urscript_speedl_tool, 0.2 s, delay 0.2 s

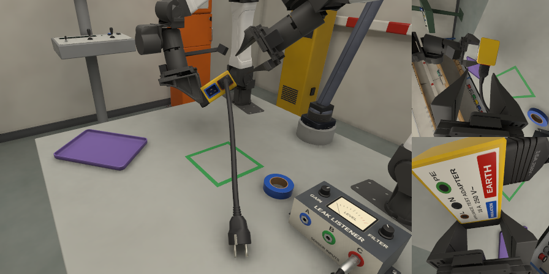R -8 283 705, 24 90 -35, -5 -35 -93, 64. L 103 173 682, -74 64 22, 56 76 -34, 50. Camera 1232, 1 50 87, 100 -2 0

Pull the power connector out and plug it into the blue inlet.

speedl(in_tool([0.000, 0.000, 0.000, 0.00, 0.00, 0.00]), a=5) # right
rq_move(71) # right
speedl(in_tool([-0.034, -0.004, 0.103, -0.01, -0.02, 0.00]), a=5) # left
rq_move(85) # left
